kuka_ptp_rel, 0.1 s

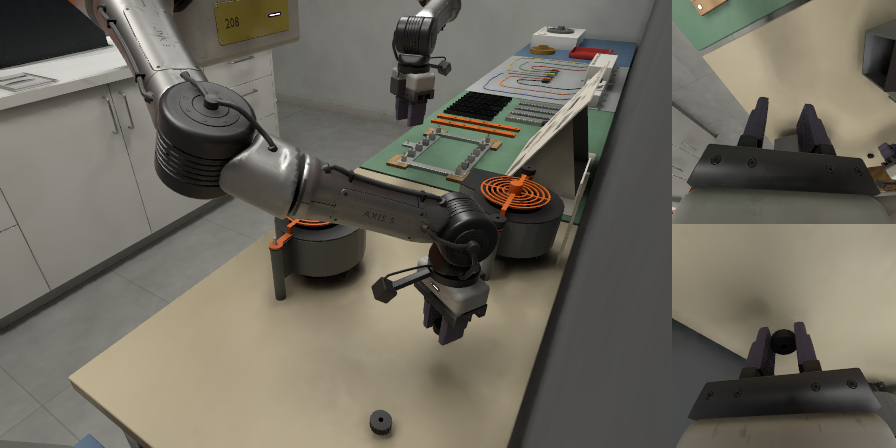R joints 63 29 -88 65 73 -70 -20, 600 -227 59, 0 0 -100, -85 53 0, 27. L joints 74 54 -99 135 -112 81 141, 341 205 205, 0 0 -100, 84 -54 0, 38. Torso joints 501. Base. Camera 711 -693 535, -45 71 -54, 85 53 -1

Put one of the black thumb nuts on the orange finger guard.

R: PTP_REL {A1 1.04, A2 1.31, A3 -1.76, A4 5.62, A5 -0.32, A6 -0.35, A7 -0.98}
R: GRIP(0.0)
L: PTP_REL {A1 0.02, A2 -0.05, A3 0.03, A4 0.02, A5 0.04, A6 0.02, A7 0.05}
